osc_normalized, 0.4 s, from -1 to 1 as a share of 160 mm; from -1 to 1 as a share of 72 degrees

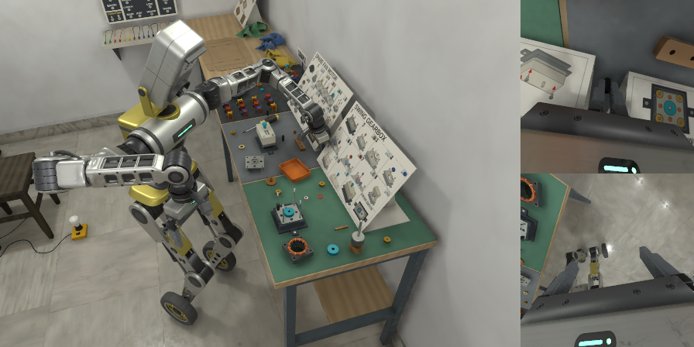R 380 -309 293, 0 0 -100, 0 -100 0, 110. L 444 458 27, 18 19 -97, -71 70 0, 10. Base. Camera 890 -758 1055, -40 63 -67, 86 50 -5

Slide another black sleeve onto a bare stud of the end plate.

[0.000, 0.000, 0.000, 0.000, 0.000, 0.000, -1.00, 0.001, 0.001, 0.205, 0.000, 0.000, 0.000, 0.99, 0.000, 0.000, 0.000]
